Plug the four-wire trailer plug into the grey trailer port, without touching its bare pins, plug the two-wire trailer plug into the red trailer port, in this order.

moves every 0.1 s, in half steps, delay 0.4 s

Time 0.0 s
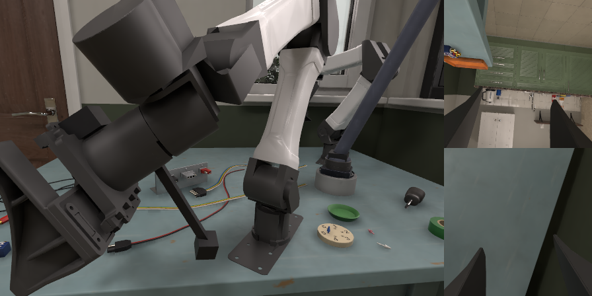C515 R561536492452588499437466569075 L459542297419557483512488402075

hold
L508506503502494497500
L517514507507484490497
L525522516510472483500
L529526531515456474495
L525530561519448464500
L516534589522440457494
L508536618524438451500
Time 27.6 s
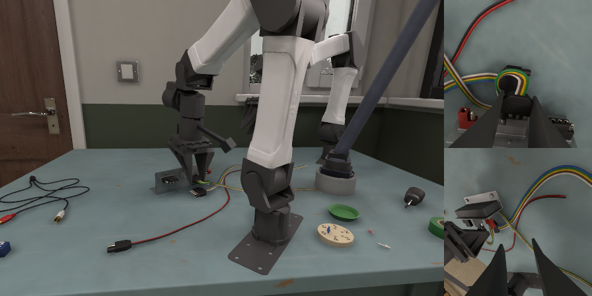C515 R517532430451578461564562545031 L484558388490599509417497444031

L334394713586550586500
L335392716586552586500
L331392711593514579500
L329394704599476571500
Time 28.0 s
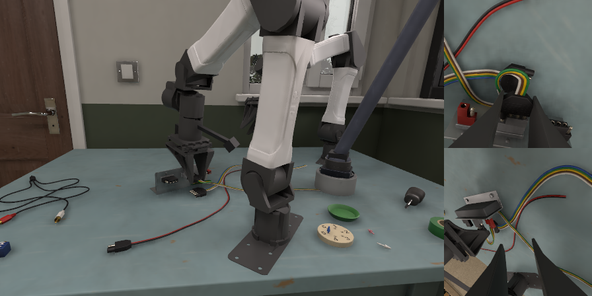C515 R517532430451578461564562545031 L484558388489599509424497436031

L326394702602460568500
L324392703602456568500
L330394705594494575500
L335394709588530580500
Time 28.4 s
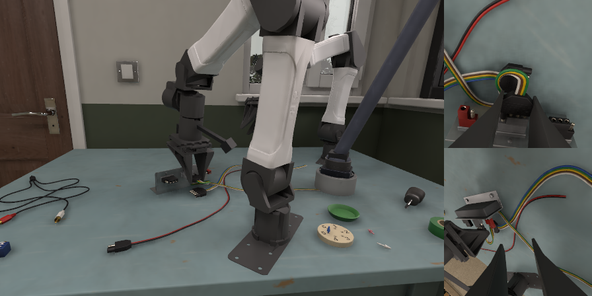C515 R517532430451578461564562545031 L484558388489599510418497443031

L336394712585548583500
L334392713586550586500
L332392709592514578500
L330394703598478573500
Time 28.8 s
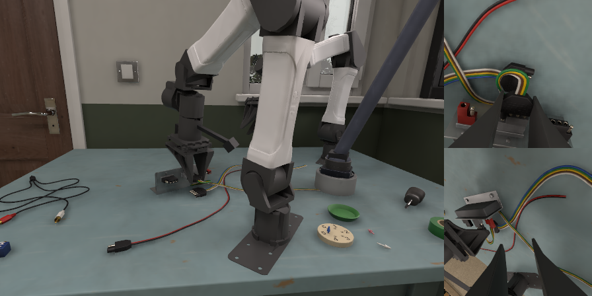C515 R517532430451578461564562545031 L484558388489599509423497436031

L327392700600462569500
L327392700600458569500
L330392703594492575500
L338392706588530580500
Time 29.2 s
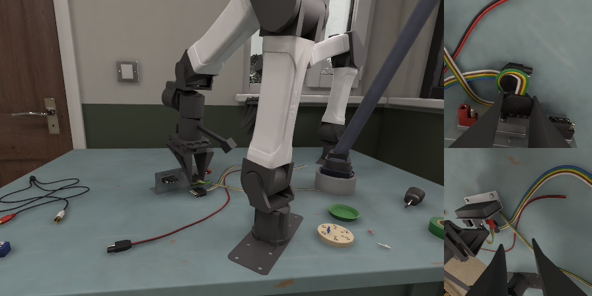C515 R517532430451578461564562545031 L484558388489599510418497442031

L338392711585546583500
L336390712584550585500
L333390705592514578500
L330392700596478571500
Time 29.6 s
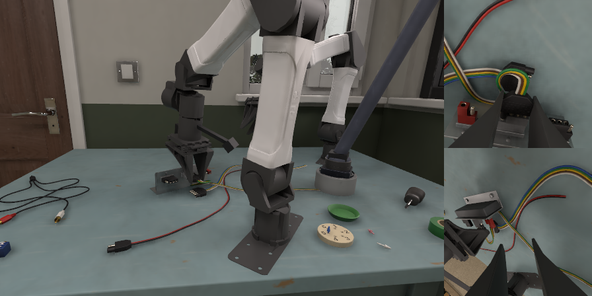C515 R517532430451578461564562545031 L484558388489599510423497436031

L328392699599462568500
L326392697600460569500
L334392701593498576500
L339394704585532580500
